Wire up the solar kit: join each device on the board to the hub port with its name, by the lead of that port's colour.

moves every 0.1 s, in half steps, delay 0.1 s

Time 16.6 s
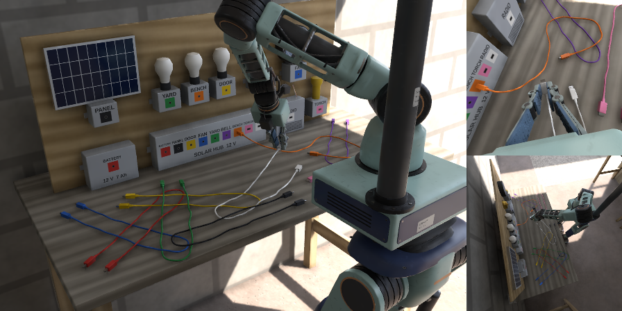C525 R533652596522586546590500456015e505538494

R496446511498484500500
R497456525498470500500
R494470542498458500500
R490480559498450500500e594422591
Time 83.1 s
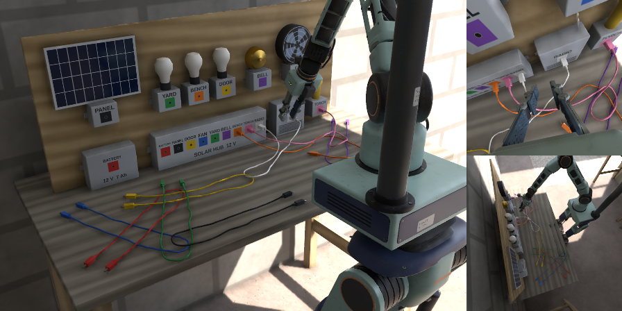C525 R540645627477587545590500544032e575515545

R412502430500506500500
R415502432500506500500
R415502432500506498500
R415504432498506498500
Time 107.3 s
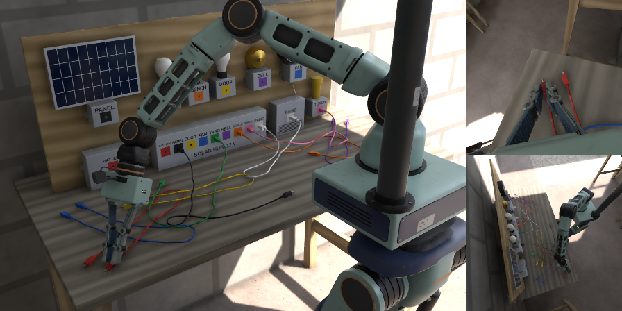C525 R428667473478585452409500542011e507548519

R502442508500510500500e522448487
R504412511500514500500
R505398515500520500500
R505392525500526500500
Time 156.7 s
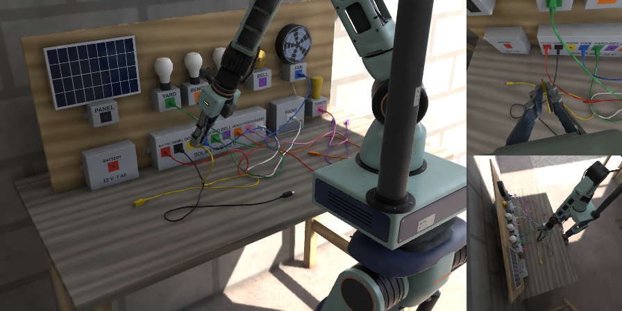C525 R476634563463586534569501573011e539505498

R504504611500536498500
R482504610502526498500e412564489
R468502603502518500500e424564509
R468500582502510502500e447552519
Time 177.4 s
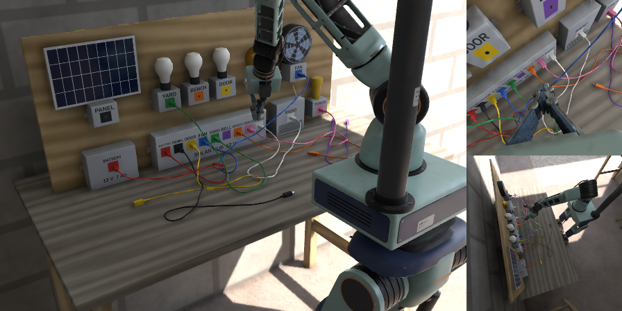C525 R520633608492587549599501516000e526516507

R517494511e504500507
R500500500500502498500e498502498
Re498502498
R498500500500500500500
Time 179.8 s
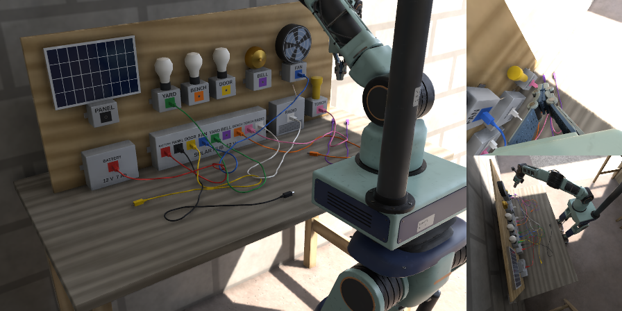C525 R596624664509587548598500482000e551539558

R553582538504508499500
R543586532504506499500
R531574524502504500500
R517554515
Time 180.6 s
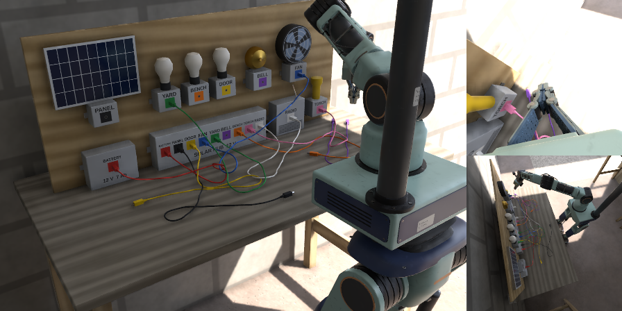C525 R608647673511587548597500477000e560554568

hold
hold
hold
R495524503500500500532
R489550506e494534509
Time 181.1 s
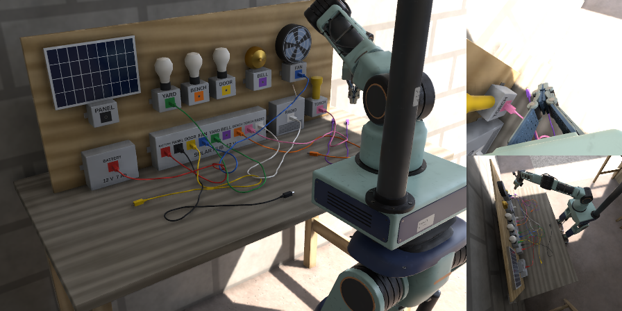C525 R608649674511587548597500477000e560555569

R487566509
R487564509
R493556506502500500500
R495544503
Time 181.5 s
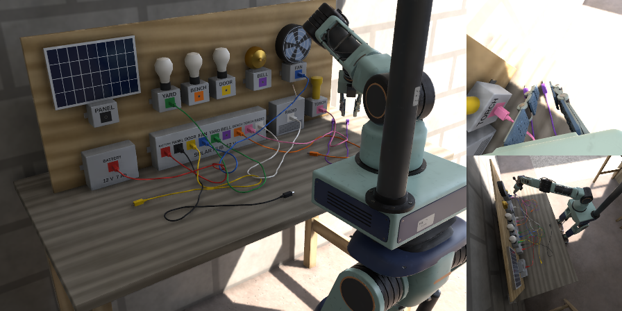C525 R606661675511587548597500477032e560562571

R498528500
R498514500
R500506500
hold
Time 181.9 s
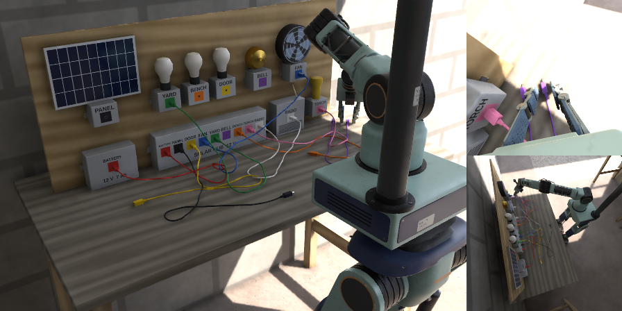C525 R605667675511587549597500477032e561566572

hold
R500498500500500500468
hold
R500500500
hold
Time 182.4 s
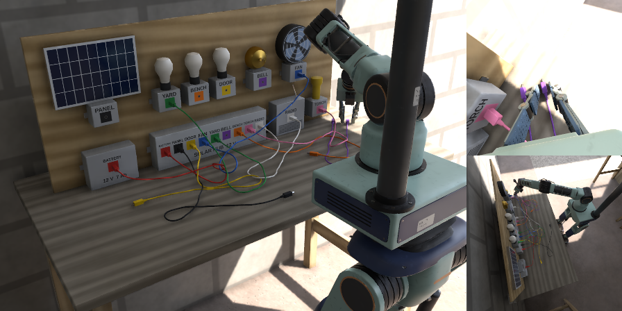C525 R605667675511586549597500477014e561566572

hold
hold
hold
hold
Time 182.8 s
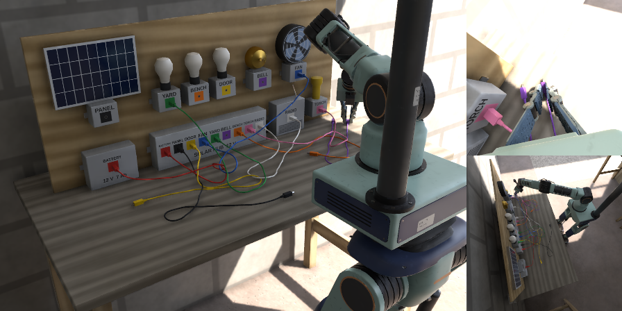C525 R605667675511586549597500477011e561566572

R502476489
R505446476500498500500
R507420466500496500500e487430476
R508408462498494500500e488424470
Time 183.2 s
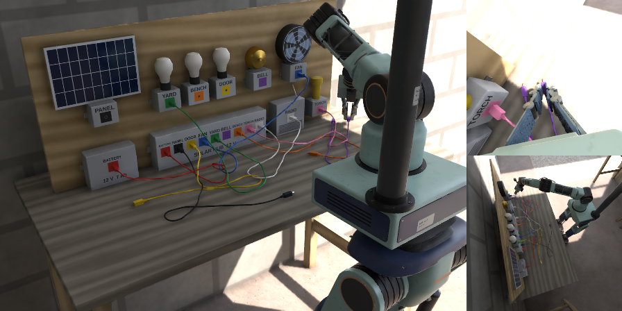C525 R606659672511586550598500478011e559556569

R508402458498494500500e491420465
R505402452498494500500e492420459
R495406446498492500500e488418451
R482414440498488500500e486420444
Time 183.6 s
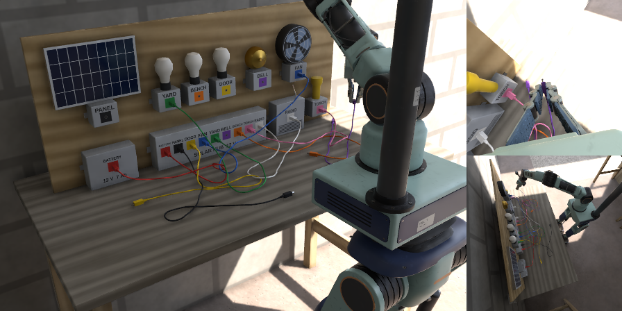C525 R608638662508586550599500483011e557538560

R468424433500486498500
R451440428498484500500
R436460425498482500500
R426480427498480500500e482444430
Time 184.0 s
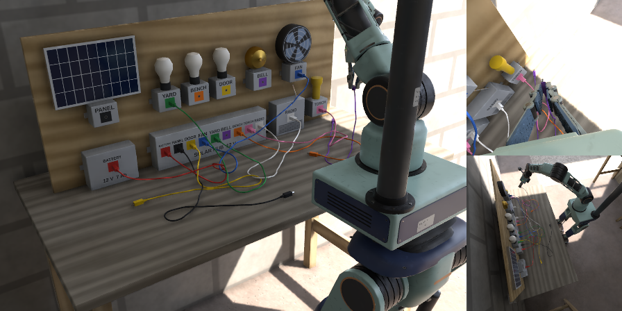C525 R599622647503586551600500494011e555520544

R416498429498480500500
R413510432498482500500
R413516434498482500500
R413516436498480500500
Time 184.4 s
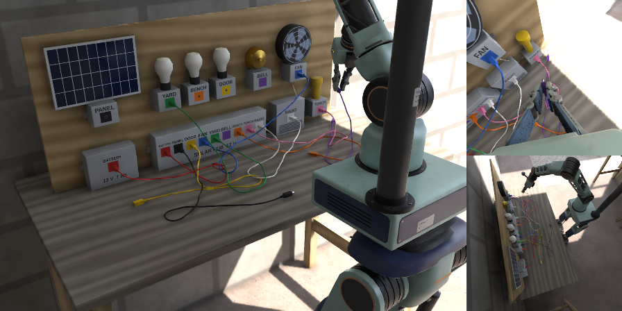C525 R584622634497586551600500506011e553513533

R413518436498480500500e496474452
R413518436498482500500
R413518434498482500500
R415516436500480500500
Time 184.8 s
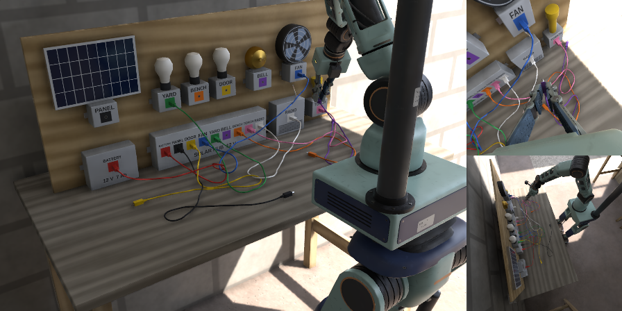C525 R563626617489586549598500522011e554505520

R413516436500480500500
R411518436498480500500e498488470
R410518441498482500500
R408518449498482500500
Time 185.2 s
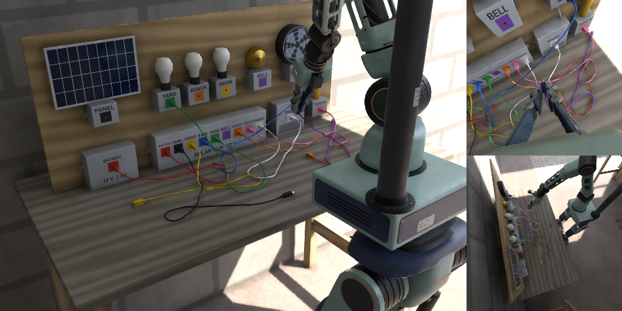C525 R544630603482587547593500536011e554502513

R402516469500482500500
R396516489500482500500
R397512515498486502500
R401508535498488502500
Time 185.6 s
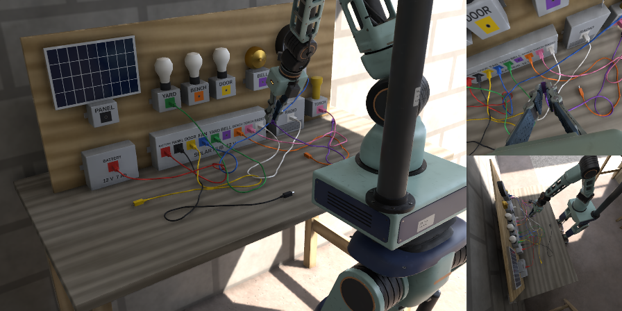C525 R522634597477587544588499548011e547505513

R406506552500490500500e427546515
R414504560502494500500e427550515
R431502553502496502500e444544517
R453500540
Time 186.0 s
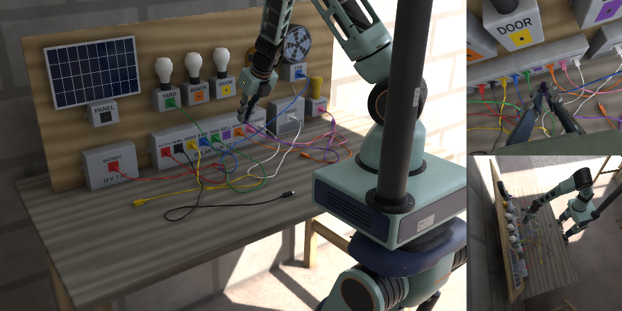C525 R504635607475587542585499553011e534513515

R476498523500498502500
R492498510
hold
hold
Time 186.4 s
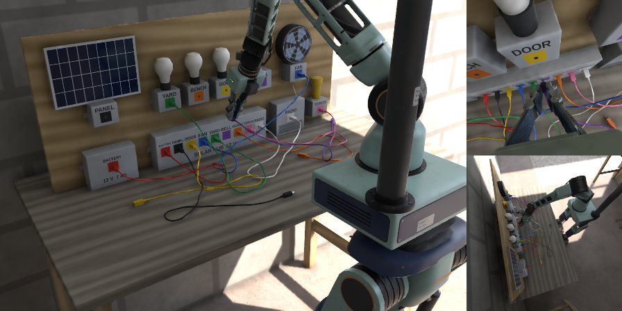C525 R497635612473587542584500554011e529518517

hold
hold
hold
hold
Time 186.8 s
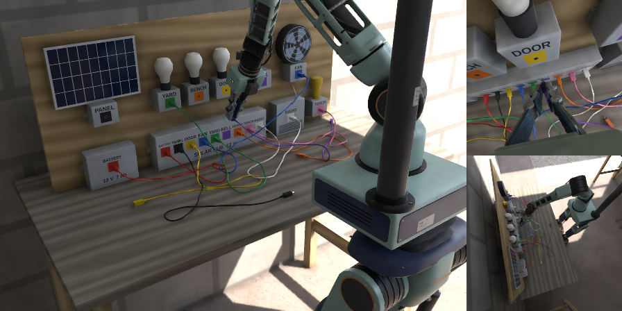C525 R497635612473587542584500554011e529518517

hold
hold
hold
hold
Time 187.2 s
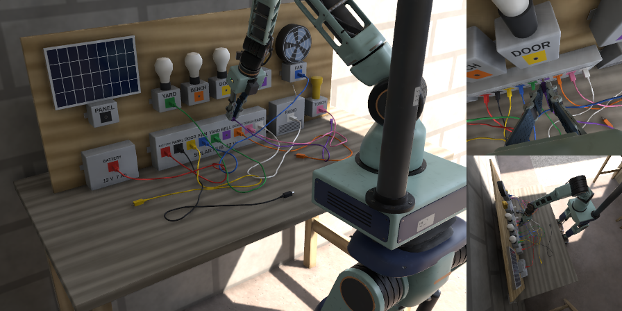C525 R497635612473587542584500554011e529518517

hold
hold
hold
hold
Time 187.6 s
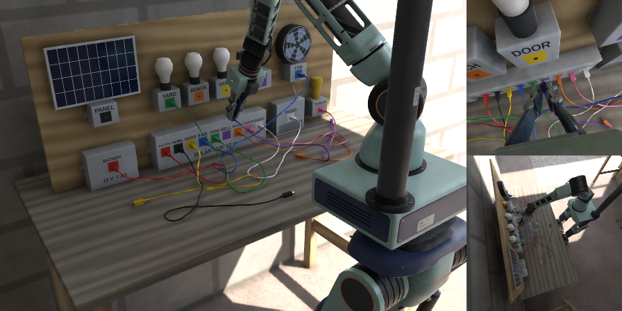C525 R497635612473587542584500554011e529518517

hold
hold
hold
R500520500
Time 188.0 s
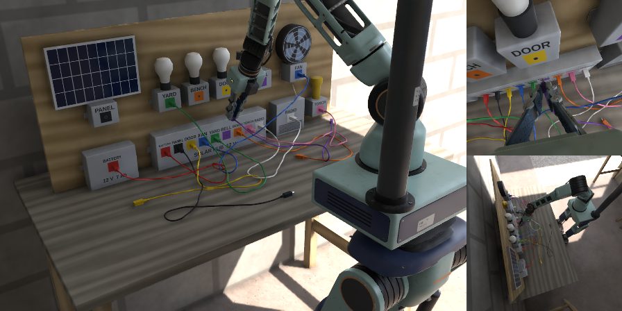C525 R497635612473587542584500554011e529518517

R500542500
R500556500
R502560500
R502554500e497524533
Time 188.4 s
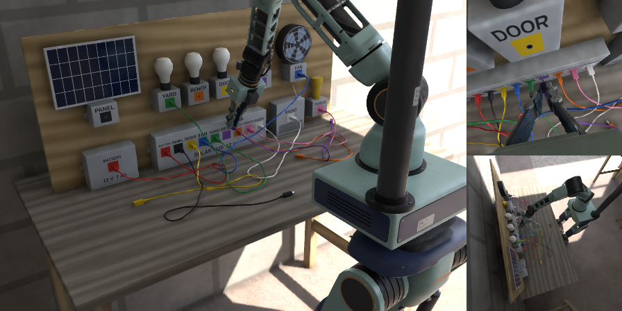C525 R498646612473587542584500554011e529522524

R500544502e495522524
R498528502e495516517
R497514505e496510509
R493504507
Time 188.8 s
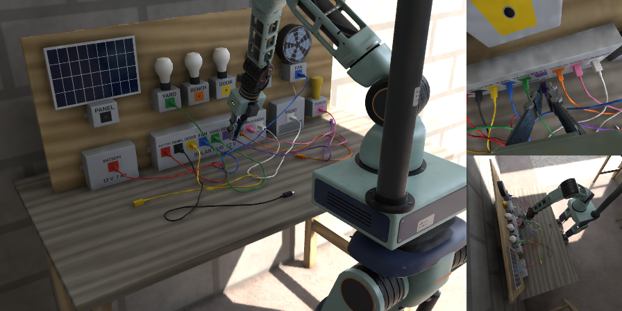C525 R498653613473587542584500554011e528525527

R494500509
R493498514
R491500516
R489500517
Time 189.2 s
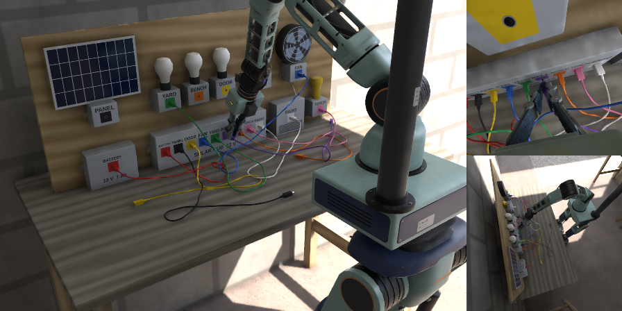C525 R496653615473587541584500554011e526527528

R486498521500500500500
R481498528
R483500526
R484500524
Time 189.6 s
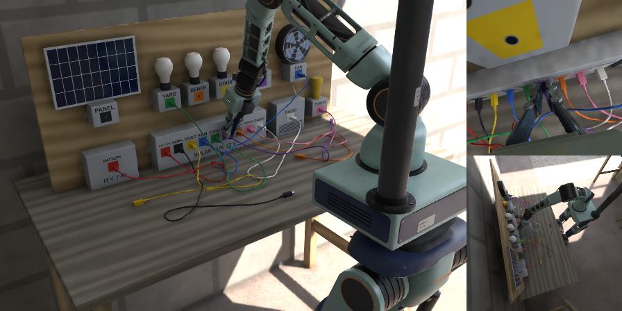C525 R495653617474588540584500554011e524530528

hold
hold
hold
R494500511
R500500502505500503521
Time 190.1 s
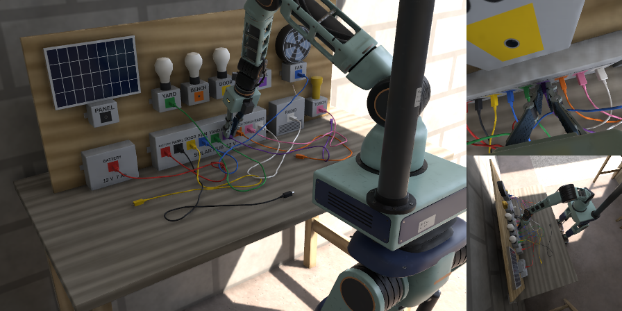C525 R495653618474588539584500554011e524530528

R500500500
R500500500
hold
hold
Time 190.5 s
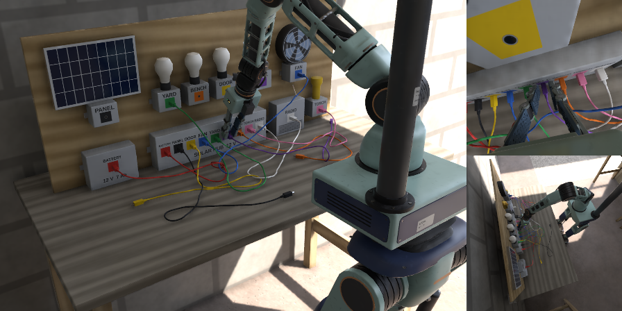C525 R495653618473587541584500554032e525529529

hold
hold
hold
R509476486
R519452472500500500468
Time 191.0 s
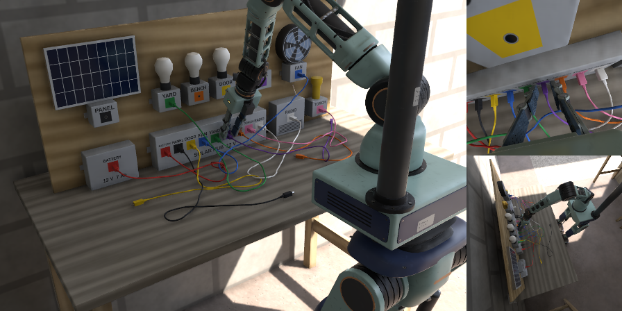C525 R495653617473587541584500554032e526527528

R523424463
R527414460
R533414450e532440428
R542430445500498498500e541444432
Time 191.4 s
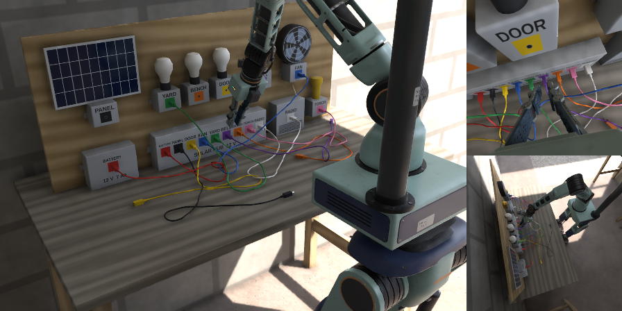C525 R499638610473587541584500554010e532517519

R558476443500494498500e561452469
R577520449500488500500e574464511
R592536471500482500500e569480539
R599532494500476500500
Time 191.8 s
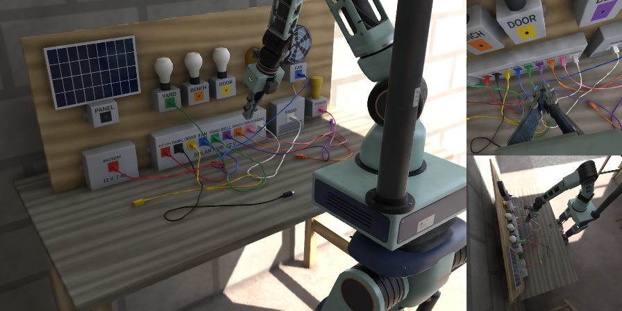C525 R515633598470587540580500560000e549505515

R600514512500472500500
R602496522500470500500
R602484528500468500500
R602488528500468500500
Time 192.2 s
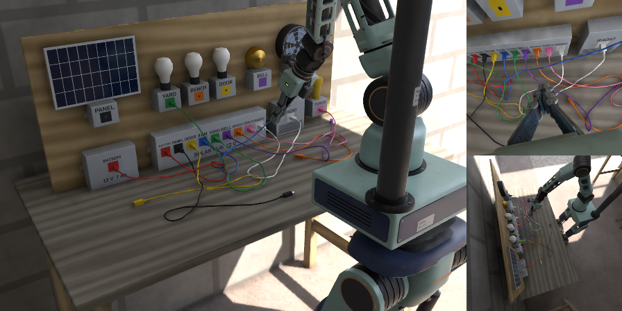C525 R537634601462586533566500575000e557506524

R589522525500474500500
R570556521500480500500
R546564515500486500500
R528552509502492500500
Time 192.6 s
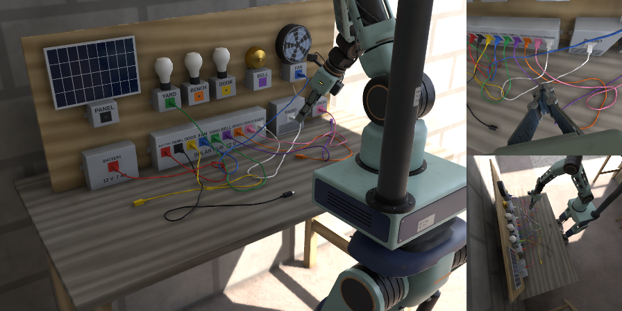C525 R554641606456586525551501586000e561514540

R513528503
R504510501500500498500
R500502500500500498500
hold
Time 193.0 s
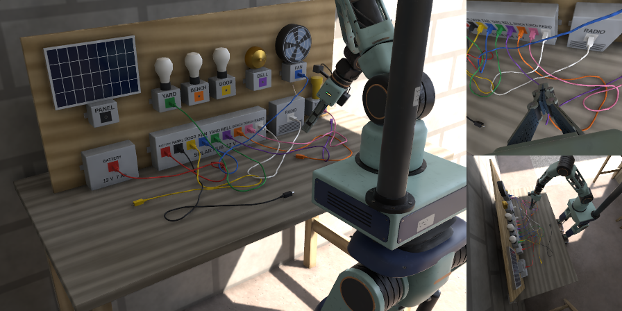C525 R557647607456586524549500587000e562516543

hold
hold
hold
R502500500500500500532
R502498500
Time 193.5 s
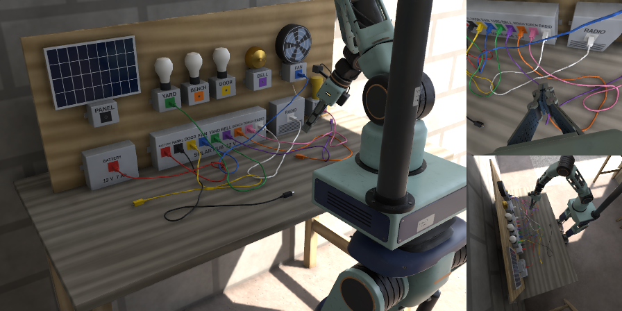C525 R557647607456586525549500587000e562516543

hold
hold
hold
hold
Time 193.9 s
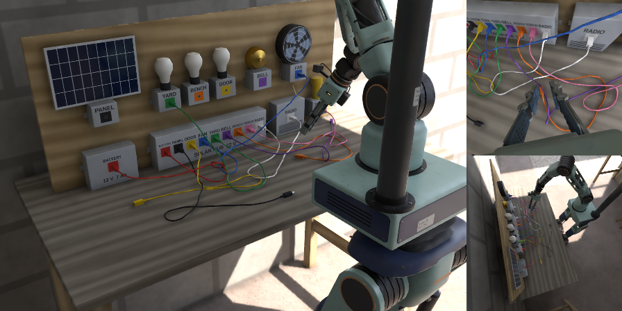C525 R557646607456586525549500587032e562516543

hold
hold
R500500500500500500468
hold
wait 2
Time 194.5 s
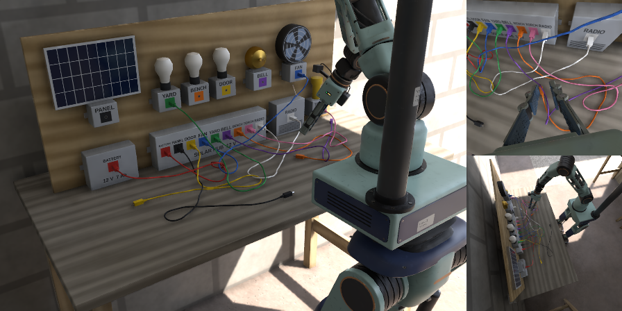C525 R557646607456586525549500587017e562516543

hold
hold
R491502487497500496500
R475506466494500493500e472490475
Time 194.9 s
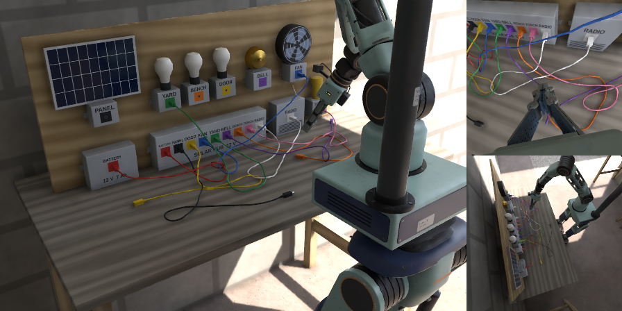C525 R557647607456587524549500587000e561516542

R469522459494502491500e468496482
R476548470496502493500
R489566484497500496500
R497572496
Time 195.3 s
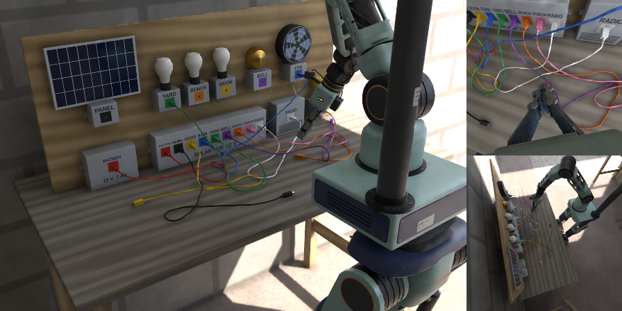C525 R552654600461590522549500587000e556518543

R506556509
R515526522
R513504522500500500532
R506500511
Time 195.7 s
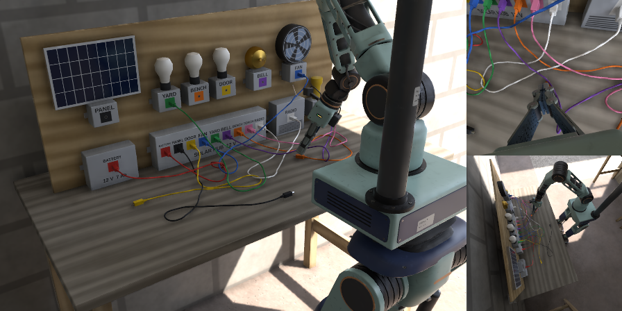C525 R553663602461590521549500587000e556525549

R500500502
hold
hold
hold
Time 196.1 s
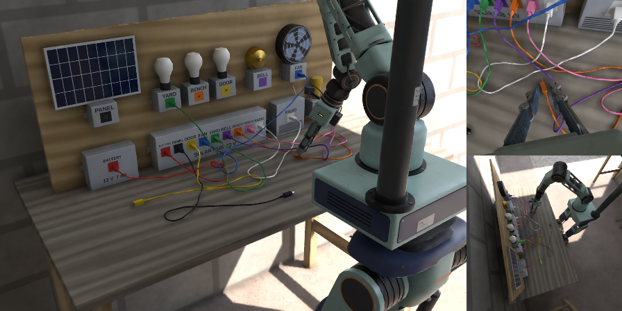C525 R554663603461590521549501587032e556525550

R500504500
R500510500
R500514500
R500512500
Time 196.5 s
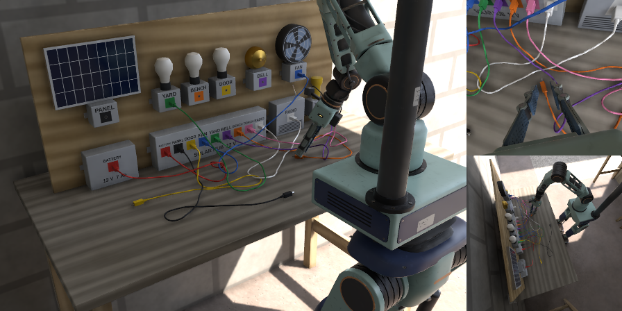C525 R554665603461590521549501587032e556526551

R500508500
hold
hold
R500500500500500500468
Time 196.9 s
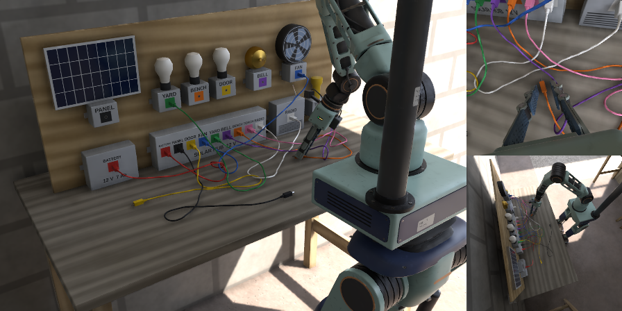C525 R554666603461590521549501587032e556527551

hold
hold
hold
hold
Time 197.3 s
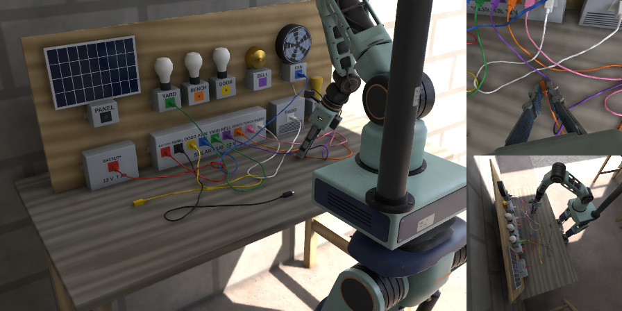C525 R554666603461590521549501587011e556527551

hold
hold
hold
R505496497496500491500
